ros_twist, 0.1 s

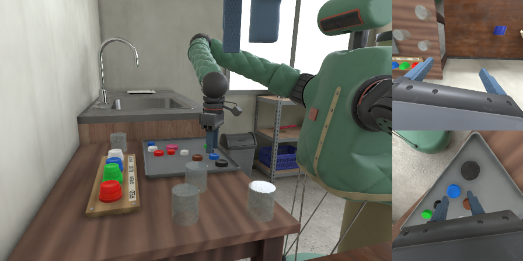R 513 -14 47, 1 0 -100, 43 90 1, 45. L 558 522 334, 0 0 -100, 0 100 0, 110. Camera 622 775 301, -7 -97 -24, -100 6 1

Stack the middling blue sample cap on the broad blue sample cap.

right_twist: {linear: {x: -0.018, y: -0.014, z: -0.028}, angular: {x: 0.00, y: 0.00, z: 0.00}}
right_gripper: {position: 0.045}
left_twist: {linear: {x: 0.000, y: -0.001, z: 0.000}, angular: {x: 0.00, y: 0.00, z: 0.00}}
left_gripper: {position: 0.110}
